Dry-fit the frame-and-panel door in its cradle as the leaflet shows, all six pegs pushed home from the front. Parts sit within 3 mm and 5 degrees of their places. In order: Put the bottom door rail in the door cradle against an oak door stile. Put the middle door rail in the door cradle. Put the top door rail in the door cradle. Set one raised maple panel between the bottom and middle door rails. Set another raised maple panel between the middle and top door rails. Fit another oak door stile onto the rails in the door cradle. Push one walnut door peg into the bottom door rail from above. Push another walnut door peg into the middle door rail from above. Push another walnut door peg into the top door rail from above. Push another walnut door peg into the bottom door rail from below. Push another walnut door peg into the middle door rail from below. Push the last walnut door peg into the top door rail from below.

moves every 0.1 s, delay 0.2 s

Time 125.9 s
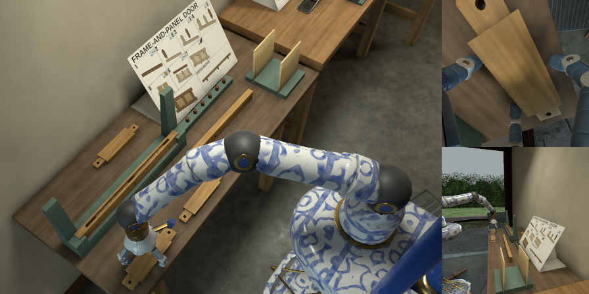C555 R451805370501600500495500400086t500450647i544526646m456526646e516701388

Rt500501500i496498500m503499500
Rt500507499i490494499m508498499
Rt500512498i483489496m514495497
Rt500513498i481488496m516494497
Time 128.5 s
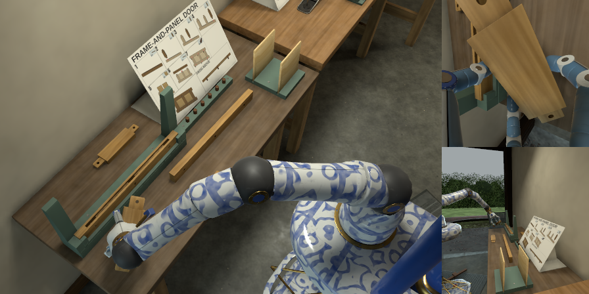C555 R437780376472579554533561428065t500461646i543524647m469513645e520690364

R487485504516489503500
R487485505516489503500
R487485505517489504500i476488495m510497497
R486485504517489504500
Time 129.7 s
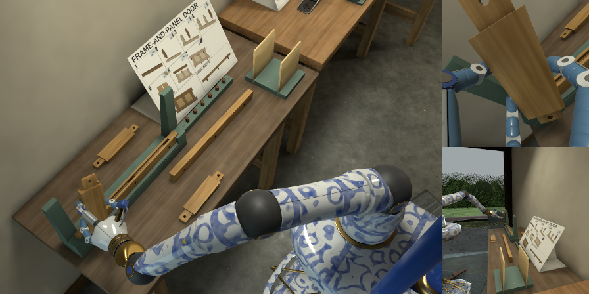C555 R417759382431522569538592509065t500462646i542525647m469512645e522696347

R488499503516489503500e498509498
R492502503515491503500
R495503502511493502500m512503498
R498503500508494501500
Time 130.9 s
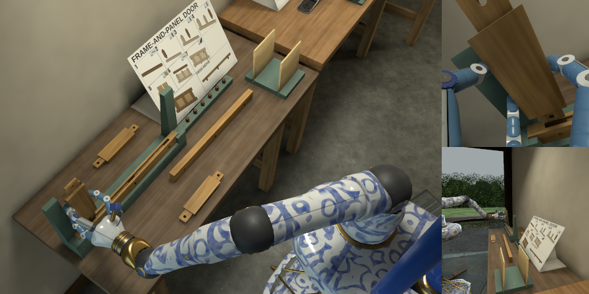C555 R410761384418498558528586543065t500462646i544524647m470513645e520708346

hold
hold
R500503499500501500500
R500505499i478484495m512503498
R500506500
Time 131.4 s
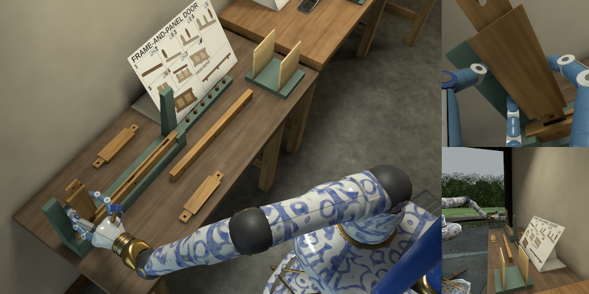C555 R410762384418498558528586543065t500462646i544524647m470513645e520710346

R500506500
R500507500i476488495m510498497
R500508500
R500510500
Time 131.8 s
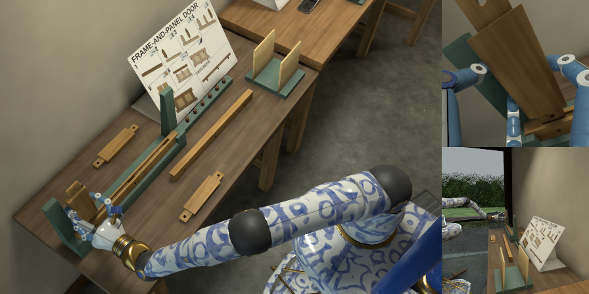C555 R410764384419498558528586542065t500462646i544523647m470513645e520712346

R500512499
R500513499i477486495m511501498
R499512500
R500510500
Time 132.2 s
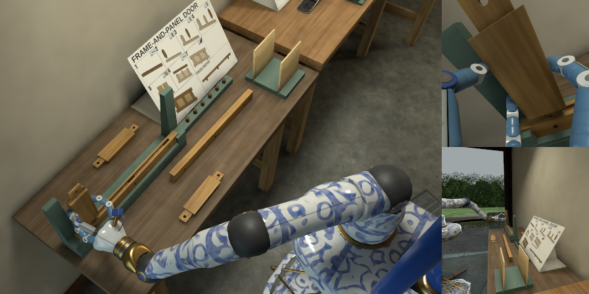C555 R410768384419498559528586542064t500462646i543525647m470512644e519716346

R500508500i478485495
R500505499
hold
hold
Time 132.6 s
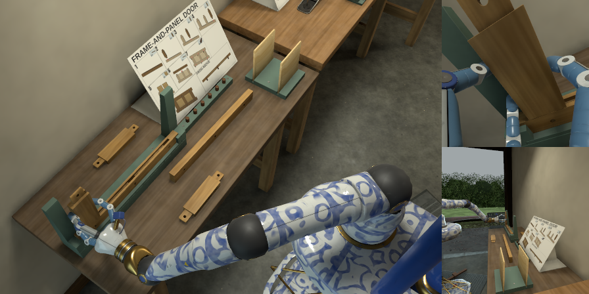C555 R410772384419498558528586543064t500462646i543524647m470512645e519719347

hold
Rm510503498
Rt500504499i488493498m505501499
Rt500499500i499500500m500500501
Ri501500500m499501500
Rt500499500i501501500m499501500
Rt500498500i501501500m498502500
Rt500497500i501501500m497502500
Rt500489500i506505500m488511501
Rt500485501i510508500m484514502
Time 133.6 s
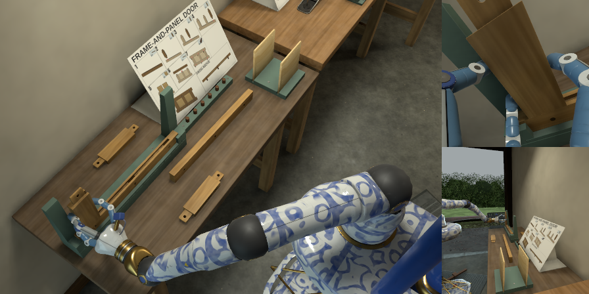C555 R410772383419498558528586542069t500459646i547525647m468512645e519719347

Rt500488501i507506500m486513502
Rt500495500i502502499m492507500
Rt500499500i498499500m497503500
Ri497498500m499502500
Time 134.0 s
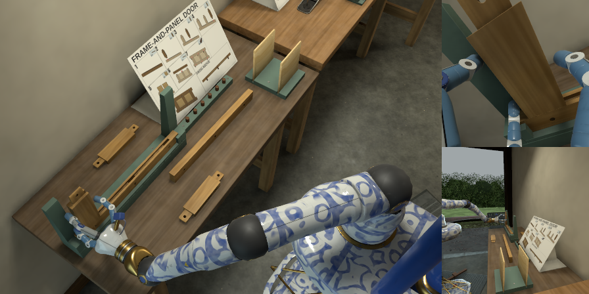C555 R410772383419498558528586542099t500445647i555531647m453525647e519719347

Ri496498500
Ri496498500
Ri496498500
hold
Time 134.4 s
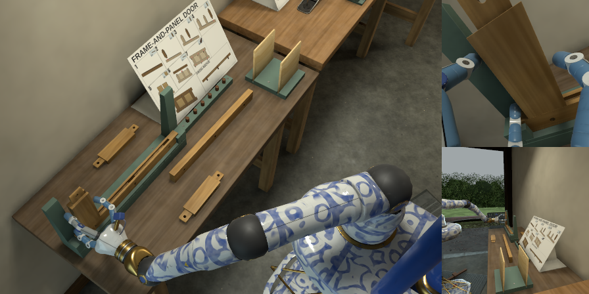C555 R410772383419498558528586542098t500444647i551529647m452528647e519719347

hold
R509501494
R518501488499501500500t500501500i498499500m502499500
R519501487496503502500t500504500i496498500m504498500
R515501491493505504500i496498500
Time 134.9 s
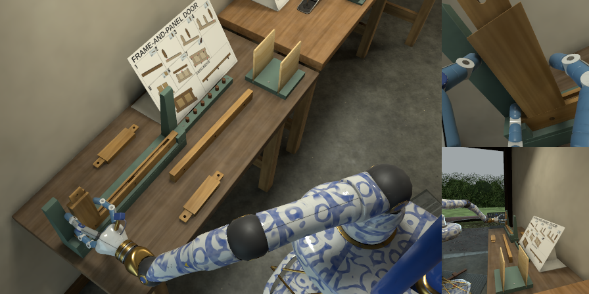C555 R411772383419498558528586542096t500444647i548528647m452528647e520718346

R511501496489508506500t500503500i496498500m504498500
R510501499487510508500t500503500m503498500
R511502502486511509500t500501500i498499500
R512503504486511509500t500506499i492495499m508495499
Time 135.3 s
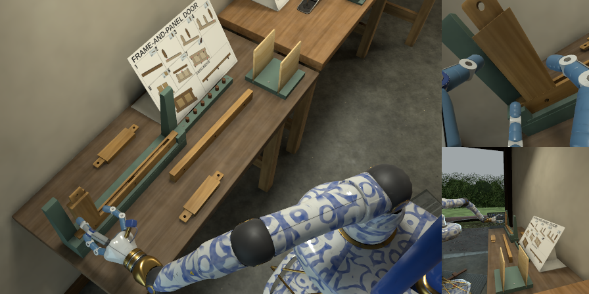C555 R419772379424500565525592529087t500448647i544525647m456526647e521714342

R513502505486511508500t500501500i498499500m502499500
R514503507486511508500t500501500i501500500m499501500
R514503508486511508500
R514503509487511508500i502501500m498501500
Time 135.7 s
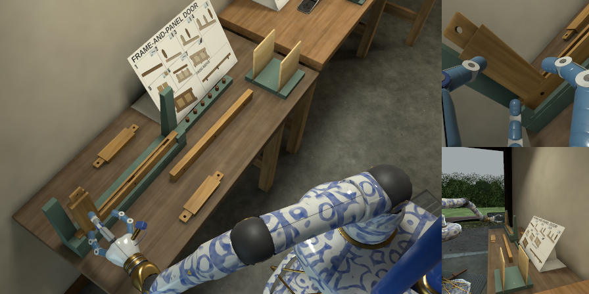C555 R425773381435506576516599506077t500452646i540523646m461523647e521713343

R515503509487511508500
R515503510486512508500
R515503511486512508500
R515504512487512508500
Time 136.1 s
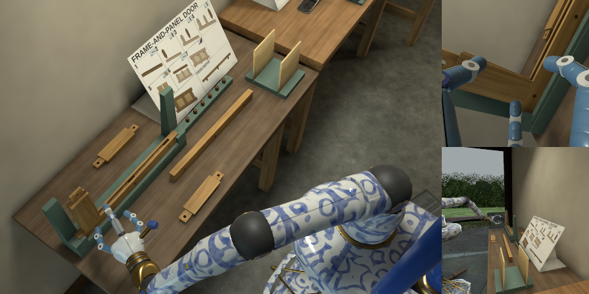C555 R431774384445513582505599487081t500451646i542524646m458524647e521710344

R515503512487512508500
R516503512487512507500
R515503512487512507500
R515504512487513508500
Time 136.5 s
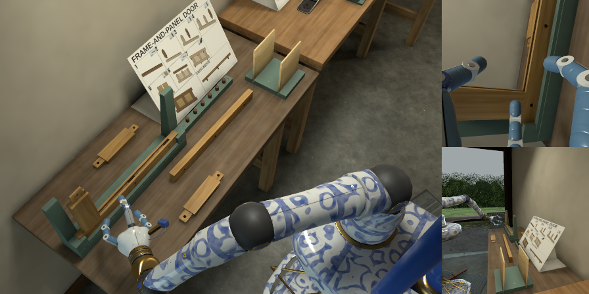C555 R438775390459526587487593466082t500451646i542524646m458524647e520703348

R515504512487513508500
R515504512488513507500
R514504511488513507500e500483516
R514504511488514508500e501482518
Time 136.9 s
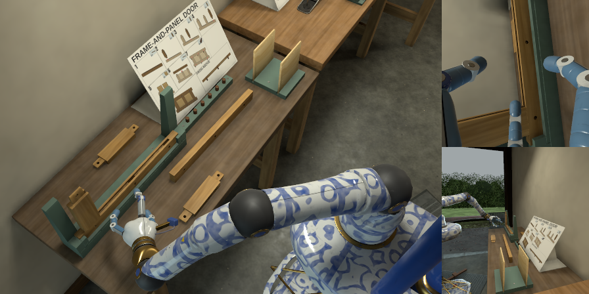C555 R445777395471538588469583454082t500451646i542524646m458524647e520698353

R515504512488514508500
R515504512488514507500
R514504511488514507500
R512503510489513507500
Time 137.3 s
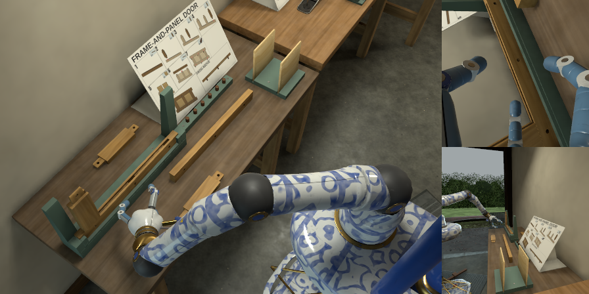C555 R452779399483550585451570448082t500451646i542524646m458524647e520692360

R508503507493508504500
hold
R501501500
hold
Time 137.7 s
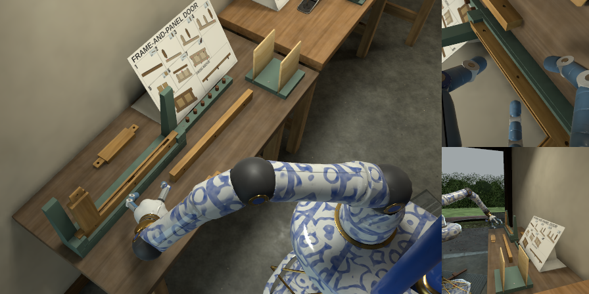C555 R456780403491560580438559448082t500451646i542524646m458524647e520689364

R500501500
R500502501500501500500
R506503504496506503500
R511503508492511506500
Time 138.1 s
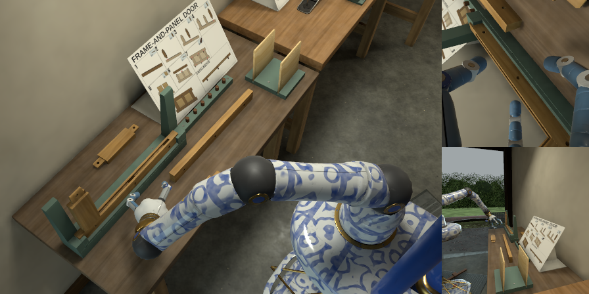C555 R456780402491560580438559449082t500451646i542524646m458524647e520689364

R514504511489514507500
R514504511489515507500
R514505510489515507500
R514505510490515507500
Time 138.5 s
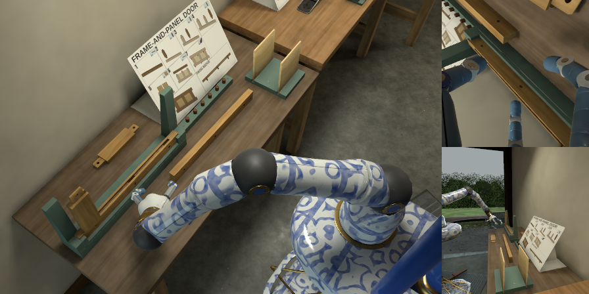C555 R461781406498568573425547453082t500451646i542524646m458524647e521685370

R514505510490515507500
R514505510490515506500
R515505510490516506500
R514505510490516507500
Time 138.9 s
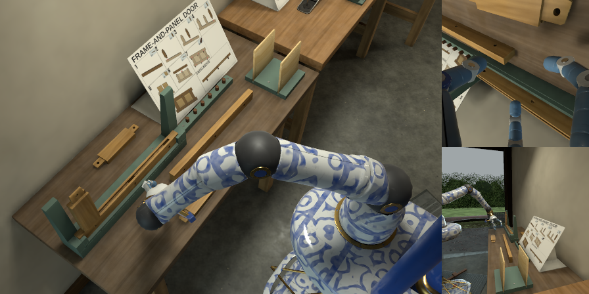C555 R467783409505578562412533466082t500451646i542524646m458524647e523680377

R514505509490516506500
R515506509490515506500
R514506509490515506500
R514506509491516506500
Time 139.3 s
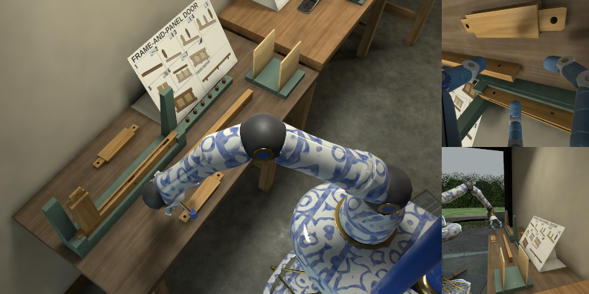C555 R473785412510586550404522481082t500451646i542524646m458524647e525677383

R513506509491516506500
R514507509490516506500
R513507509490516506500
R512508508491516506500
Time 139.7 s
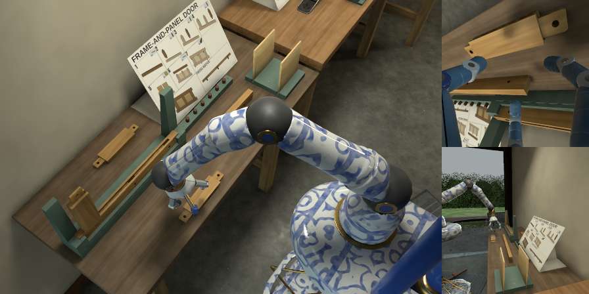C555 R479788416512593536401512502082t500451646i542524646m458524647e528674390

R511508507491516506500
R511508506491516506500
R510509506491516506500
R508509505491516506500
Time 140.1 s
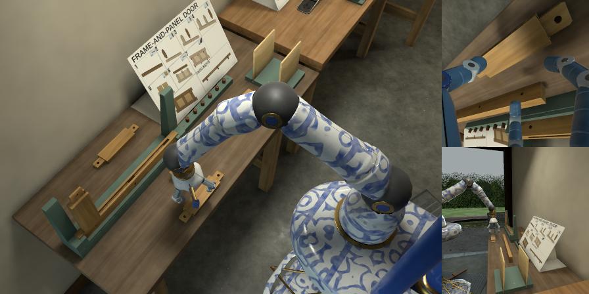C555 R484791419509598518404504527082t500451646i542524646m458524647e533671401

R506509504492515506500
R504508503493514505500
R503507502494511504500
R502506501495508503500
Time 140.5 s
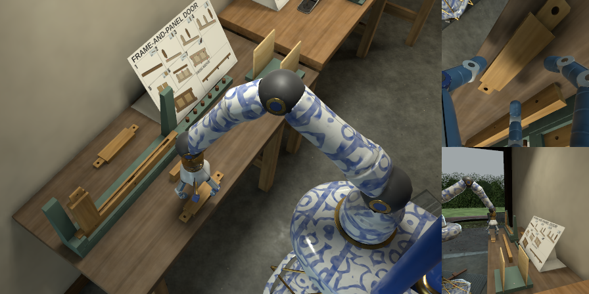C555 R487794420503600506412500548082t500451646i542524646m458524647e536671408

R501504501
R500502501499501501500
hold
hold
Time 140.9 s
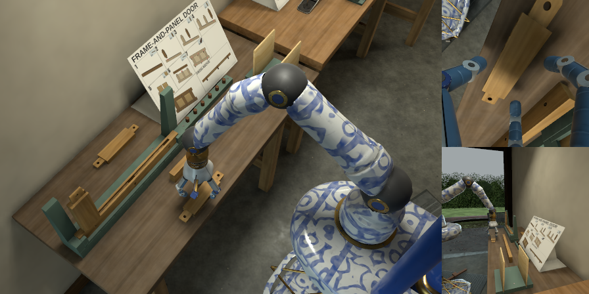C555 R488796421500600500417500557082t500451646i542524646m458524647e537672411

R499511498
R499522497500499500500t500503500i497499500m502499500
R499526498t500508500i492496500m507496500
R500522500t500512500i489494500m510494500
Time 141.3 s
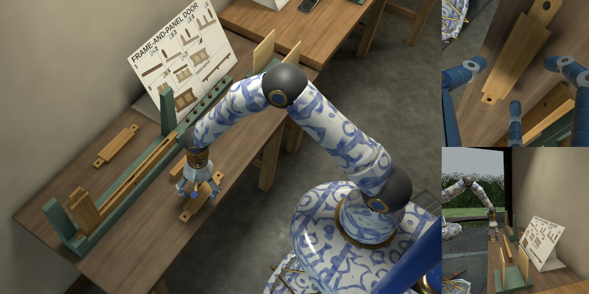C555 R488799420500600499417500556081t500451646i542524646m458524647e535675411

R500513500t500512500i490494500m510494500
R500505500t500512500i490494500m511494500
Rt500503500i499499500m502499500
Rt500505498i495496498m506496498
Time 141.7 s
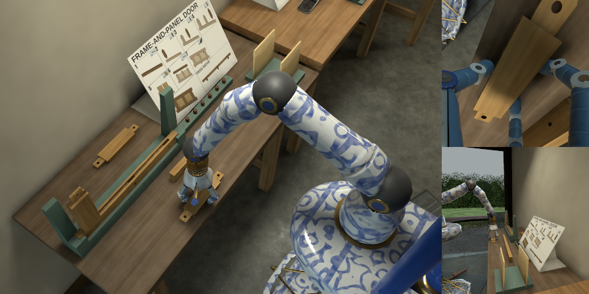C555 R487806420500600499417500556059t500463647i532519647m467519647e533678412

Rt500510496i489492495m511492495
Rt500513496i485490494m515490494
Rm512491495
Rt500515496i488490496m511490496
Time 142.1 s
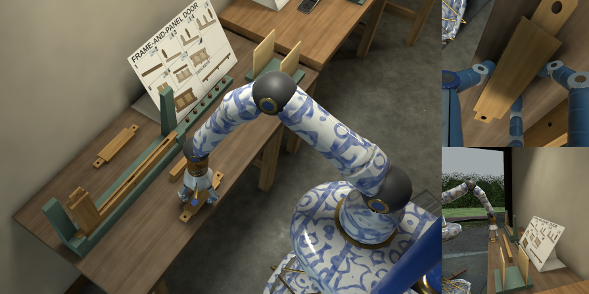C555 R487806420500600500417500556051t500464646i527518645m474518645e533678412

Ri491491497
hold
hold
R499491500499501500500
R498481500498503501500
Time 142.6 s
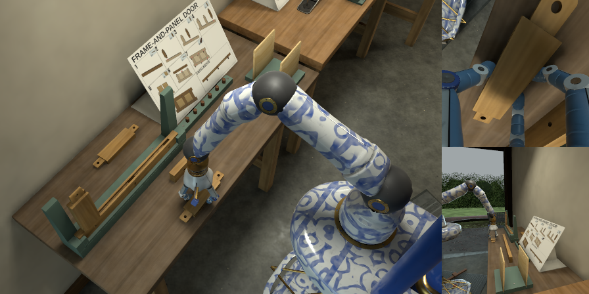C555 R487806420500600500417500556045t500464646i521517644m479517644e533678412

R496476501497507504500
R494476500495511507500
R490479500495512510500
R488483500497512513500
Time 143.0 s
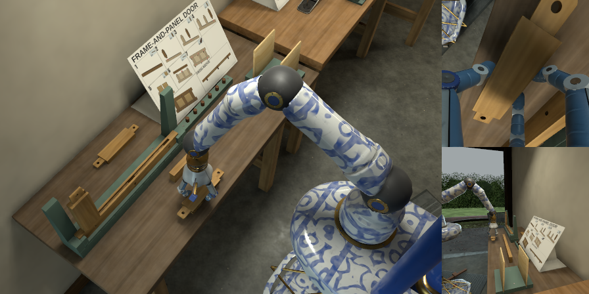C555 R486798420496600496421499562045t500464646i521517644m479517644e538672413

R487486499499511515500
R488488498500511516500
R488490498500510516500
R488491499500510516500
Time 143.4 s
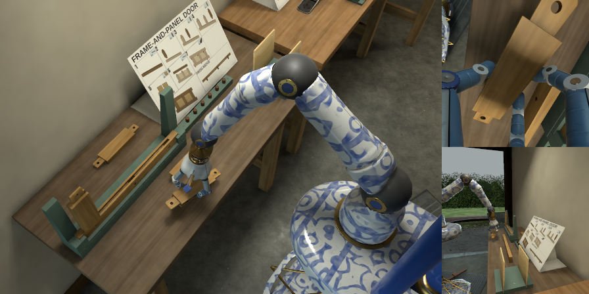C555 R480790420476597495434487574045t500464646i521517644m479517644e544666414

R488491499500510516500
R488491499500509517500
R488491499500509517500
R489492499500509516500
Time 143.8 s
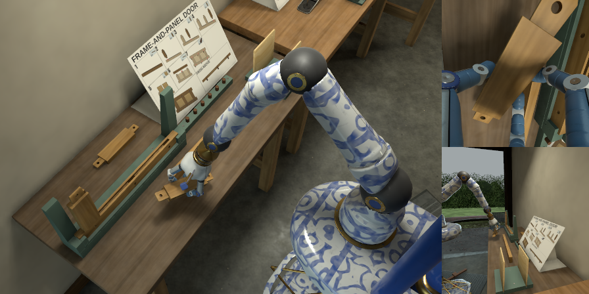C555 R474786419454589501451474583045t500463646i521517644m479517644e547664415

R489492498500509516500
R489492499500509517500e502499500
R488491500499509517500
R487490500499509517500
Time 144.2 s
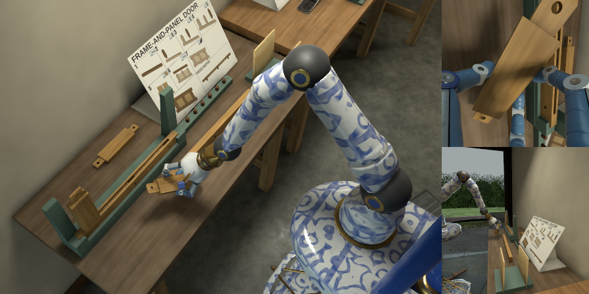C555 R469781419435575509470464588045t500463646i521517644m479517644e548665416

R487489500499510517500
R487488500499509517500
R486488501498509517500
R485487502498509517500
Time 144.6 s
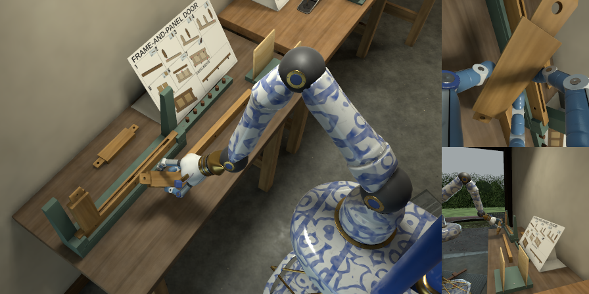C555 R463776419420558518492461592045t500463646i521517644m479517644e545668418

R483486502497510516500
R482485503496510516500
R481485504496510516500
R480485505496510516500i494490497m506491497
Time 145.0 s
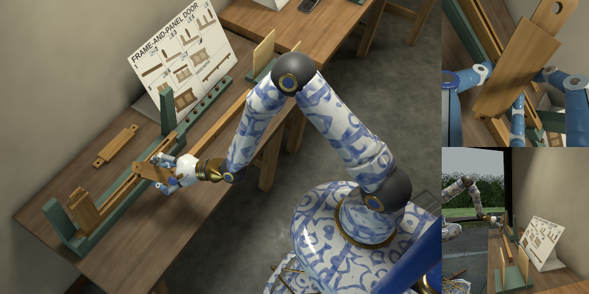C555 R456769420412539528514466593044t500463646i521517644m479517644e541674420

R479485505495510515500
R479487505495510515500
R480489506495511515500
R481492505495511515500
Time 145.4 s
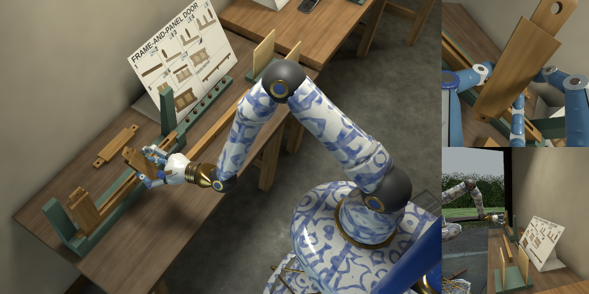C555 R447762423410522539534478591044t500463646i521517644m479517644e537680420

R485496503495509514500
R490500502496508513500
R495503501498506511500
R498504500499505508500
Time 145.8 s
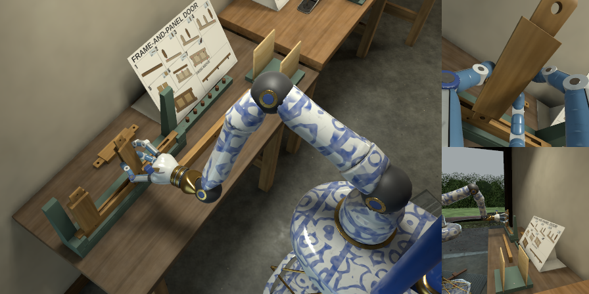C555 R440758425414507550550493586044t500463646i521517644m479517644e531690419

R499502500
hold
R500501500500500501500
Ri495489497
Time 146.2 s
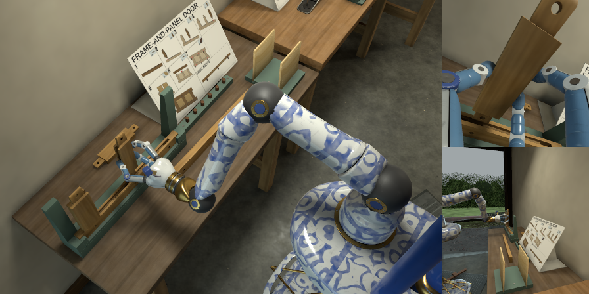C555 R439758426417500556556500583044t500463646i521517644m479517644e529694418

hold
R500502500
R499506499500499499500
R497509499501499499500
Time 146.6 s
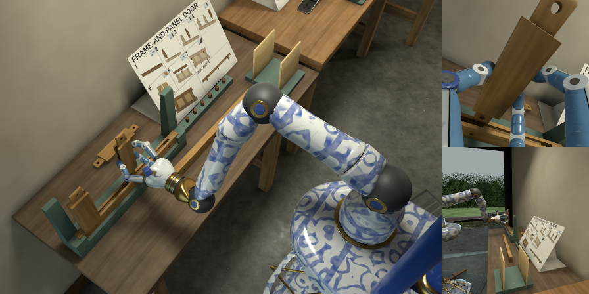C555 R439759426417499556556500583044t500463646i521517644m479517644e529695418

R498507499
R499504500
hold
hold
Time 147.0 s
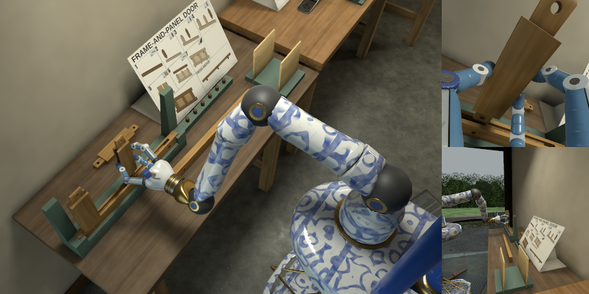C555 R438761425416499555555499584044t500463646i521517644m480517644e528696418

R500503501
R501505501499500500500
R501507501
R500508500
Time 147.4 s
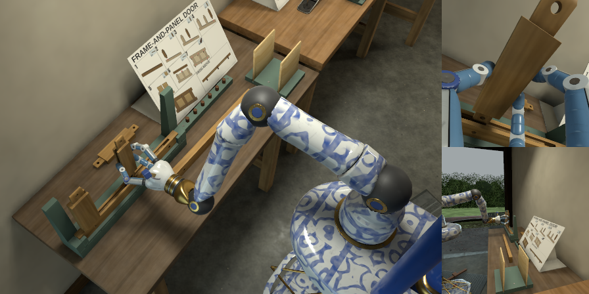C555 R438762425416500555555499584044t500463646i521517644m480517644e528697418

R500510500
R500512500
R500513500
R500514500
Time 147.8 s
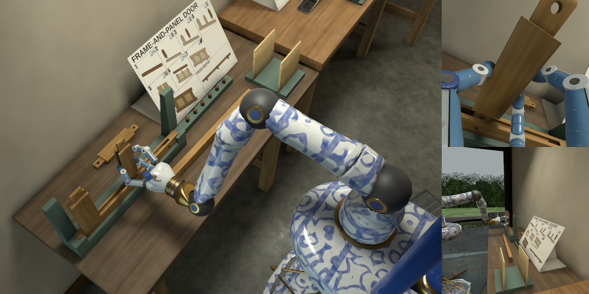C555 R438766426416500555555500584044t500463646i521517644m480517644e527700418

R500513500
R500510500
R500506500
Ri495488496
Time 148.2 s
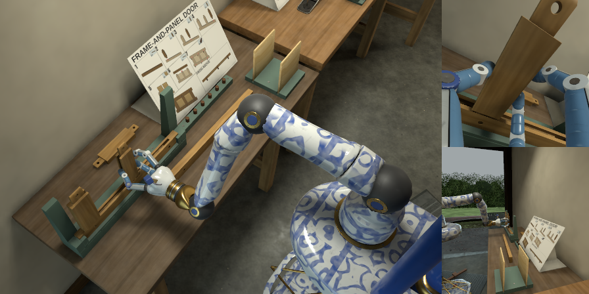C555 R438771426416500555555500584044t500463646i521517644m480517644e526704418

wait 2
Rt500508498i497494498m502495498
Rt500501500i499500500m500500501
Rt500499500i501501500m499500500
Rt500499500i502501500m498501500
Rt500498500m497501500
Rt500498500i503501500m497501500
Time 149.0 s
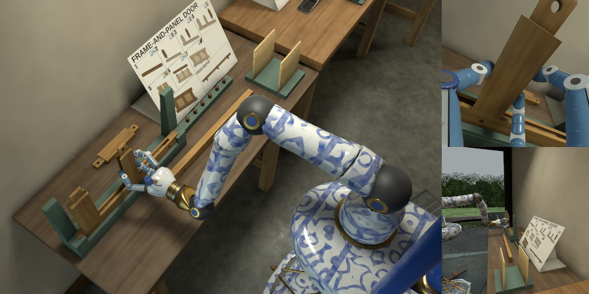C555 R438771426416500555555500584048t500461647i522518645m479518644e526705418

Rt500491500i513505501m487505501
Rt500492500i515505502m485504502
Rt500496500i512503502
Rt500501500i506501501m493501501
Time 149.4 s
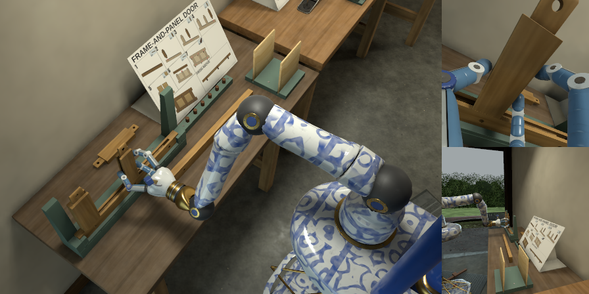C555 R438771426416500555555500584066t500454647i532522646m469521646e525705418

hold
Rm498500500
Ri501500500
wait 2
R509501494
R518500488t500498500i503501500m497501500
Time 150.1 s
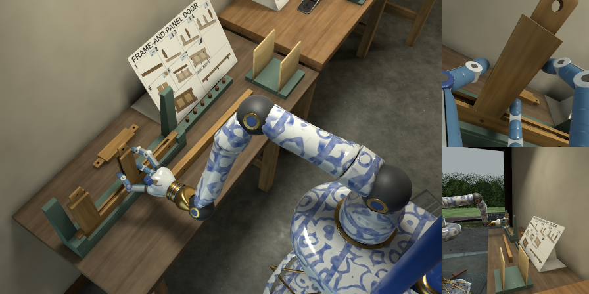C555 R438771426416500555555500584074t500455647i538523647m462522646e525705418

R522493487499500499500t500496500i505502500m495503500
R521483489497500498500t500496500
R517469494496500497500
R511457499496500496500
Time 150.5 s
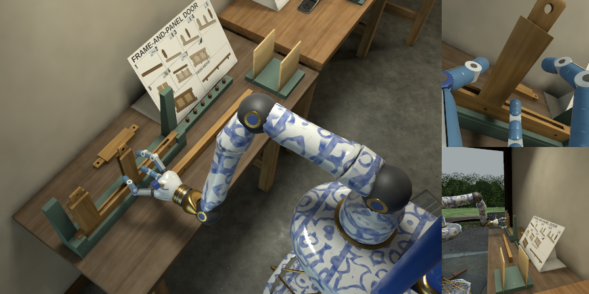C555 R446769421416502554554500584080t500452647i541524647m459524647e527699418

R505450501497499497500
R501449501498499498500
R498449501500500499500
R496449501502501500500
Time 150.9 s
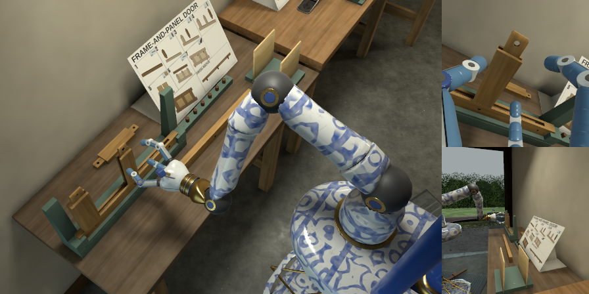C555 R450750420416508553554502584083t500451647i543525647m457525646e537678419

R495450501502501502500
R494451501503500503500
R493455501503500504500
R493461501503501504500
